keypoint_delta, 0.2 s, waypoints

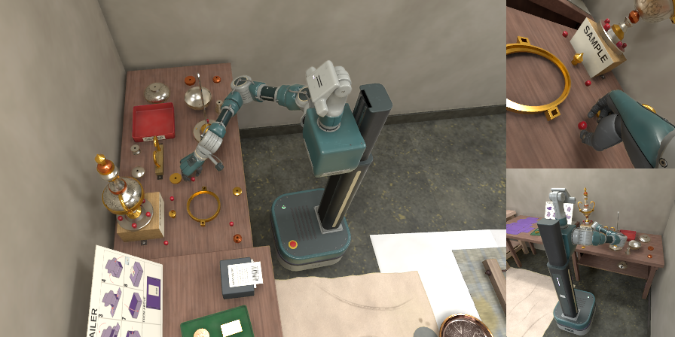R -259 1412 815, -7 99 12, -85 0 -53, 15, tips 15 26 125, 15 68 126, 6 43 74, -10 40 66, -22 40 59. Base. Camera 2165, 0 86 52, 100 0 0

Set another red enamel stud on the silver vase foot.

R498516502497500498505500502t500500500i500500500m500500499r500500499l500500500 B500499500
